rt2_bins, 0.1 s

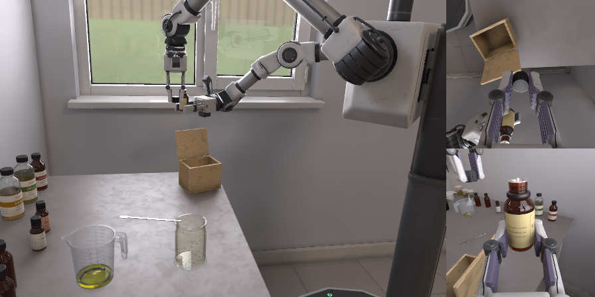R 702 161 1007, 17 99 0, 99 -17 0, 31. L 628 284 1073, -1 1 -100, 77 64 0, 21. Camera -195 1217 1311, 53 -79 -31, -82 -57 4

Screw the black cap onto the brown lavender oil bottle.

0 128 128 128 128 128 128 255 136 115 137 128 128 141 255
